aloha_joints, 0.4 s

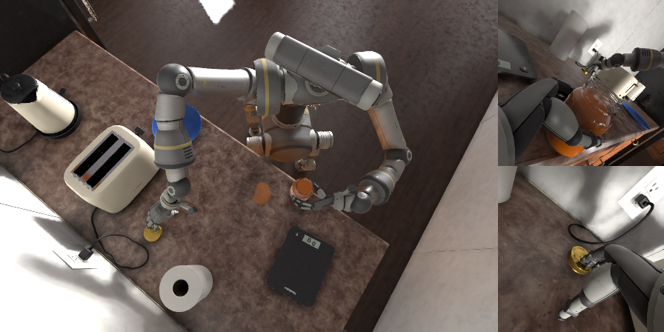R joints 15 131 -17 103 71 -40 98, 628 -568 22, 5 -8 -100, 56 -82 9, 80, tips 13 -7 104, 18 85 106, 4 86 105, -11 86 102, -24 84 88. L joints 80 30 -51 104 -61 53 -154, 565 -74 53, -74 -66 -17, -67 75 0, 67, tips 13 -1 104, 18 -80 105, 4 -80 105, -10 -80 102, -23 -77 91. Torso joints 121. Camera 796 -287 1011, -33 3 -94, 8 100 0
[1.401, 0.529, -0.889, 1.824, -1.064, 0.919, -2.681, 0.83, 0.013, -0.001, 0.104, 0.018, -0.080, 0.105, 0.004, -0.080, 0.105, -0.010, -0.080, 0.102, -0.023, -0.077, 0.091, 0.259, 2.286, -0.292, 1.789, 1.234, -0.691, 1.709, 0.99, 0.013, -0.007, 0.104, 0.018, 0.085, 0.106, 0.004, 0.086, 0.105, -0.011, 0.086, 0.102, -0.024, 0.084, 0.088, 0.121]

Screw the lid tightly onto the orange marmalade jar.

[1.401, 0.529, -0.889, 1.822, -1.064, 0.920, -2.679, 0.64, 0.015, -0.049, 0.093, 0.017, -0.051, 0.103, 0.003, -0.065, 0.104, -0.009, -0.073, 0.102, -0.023, -0.074, 0.093, 0.277, 2.305, -0.281, 1.809, 1.284, -0.696, 1.672, 0.96, 0.013, -0.007, 0.105, 0.017, 0.085, 0.105, 0.003, 0.083, 0.106, -0.010, 0.086, 0.102, -0.023, 0.084, 0.088, 0.121]
